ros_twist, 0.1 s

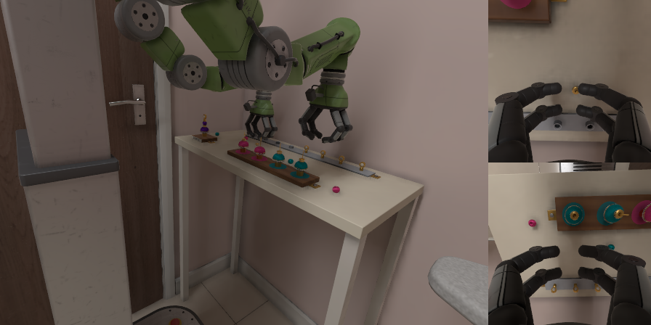R 445 -160 104, 0 0 -100, 1 100 0, 24, tips 19 -20 130, 18 20 131, -18 20 131, -18 -20 130. L 527 159 32, -1 0 -100, 1 100 0, 21, tips 18 18 131, 18 -19 131, -18 -18 131, -18 18 131. Base. Camera -159 -523 257, 63 70 -32, 76 -65 7

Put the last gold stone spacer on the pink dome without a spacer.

right_twist: {linear: {x: 0.000, y: 0.000, z: 0.000}, angular: {x: 0.00, y: 0.00, z: 0.00}}
right_gripper: {position: 0.024}
right_thumb: {thumb_x: 0.000, thumb_y: 0.000, thumb_z: 0.000}
right_index: {index_x: 0.000, index_y: 0.000, index_z: 0.000}
right_middle: {middle_x: 0.000, middle_y: 0.000, middle_z: 0.000}
right_ring: {ring_x: 0.000, ring_y: 0.000, ring_z: 0.000}
left_twist: {linear: {x: 0.056, y: 0.031, z: -0.026}, angular: {x: 0.00, y: 0.00, z: 0.00}}
left_gripper: {position: 0.021}
left_thumb: {thumb_x: 0.000, thumb_y: 0.000, thumb_z: 0.000}
left_index: {index_x: 0.000, index_y: 0.000, index_z: 0.000}
left_middle: {middle_x: 0.000, middle_y: 0.000, middle_z: 0.000}
left_ring: {ring_x: 0.000, ring_y: 0.000, ring_z: 0.000}
cmd_vel: {linear: {x: 0.000, y: 0.000}, angular: {z: 0.00}}
